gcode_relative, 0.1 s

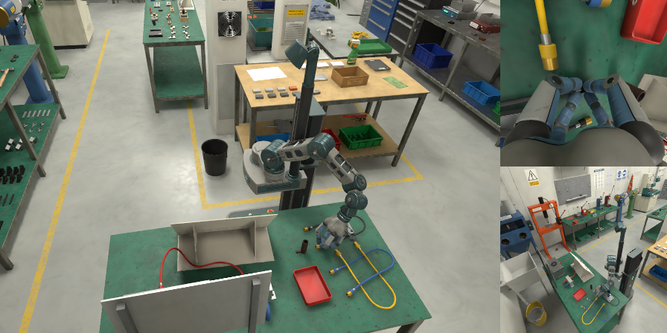R -81 556 26, 45 10 -89, 76 -56 32, 12, tips 0 -17 158, 12 0 155, 0 14 155, -19 0 158. Base. Camera 479 1365 1271, -18 -73 -66, -98 21 4

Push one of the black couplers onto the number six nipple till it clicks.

G91 G1 X-0.5 Y0.4 Z10.3 A0.7 B1.9 C0.5 S0.0
M100 (middle) 0.0 -1.0 -0.4
M100 (ring) 1.2 0.0 -0.6
